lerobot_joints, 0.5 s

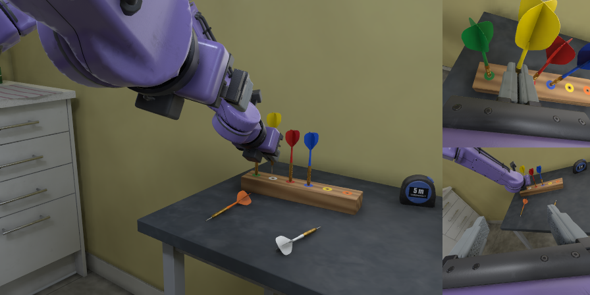R joints 142 42 45 136 122 -12 12, 409 42 325, 31 90 -30, 89 -38 -24, 94. L joints 124 20 -3 93 42 47 133, 611 499 101, 52 65 -56, 78 -63 0, 6. Torso joints 732. Camera 376 -428 384, 12 96 -27, 99 -12 0
{"right_j1.pos": 141.7, "right_j2.pos": 42.4, "right_j3.pos": 44.5, "right_j4.pos": 135.7, "right_j5.pos": 122.5, "right_j6.pos": -11.8, "right_j7.pos": 11.7, "right_grip.pos": 100, "left_j1.pos": 123.9, "left_j2.pos": 19.6, "left_j3.pos": -2.7, "left_j4.pos": 93.3, "left_j5.pos": 42.5, "left_j6.pos": 47.4, "left_j7.pos": 132.7, "left_grip.pos": 7, "t1.pos": 731.7}

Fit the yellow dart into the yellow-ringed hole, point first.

{"right_j1.pos": 141.8, "right_j2.pos": 42.1, "right_j3.pos": 44.4, "right_j4.pos": 135.6, "right_j5.pos": 122.8, "right_j6.pos": -12.1, "right_j7.pos": 11.7, "right_grip.pos": 100, "left_j1.pos": 116.2, "left_j2.pos": 10.3, "left_j3.pos": 6.2, "left_j4.pos": 78.9, "left_j5.pos": 62.4, "left_j6.pos": 54.9, "left_j7.pos": 117.2, "left_grip.pos": 0, "t1.pos": 732.6}
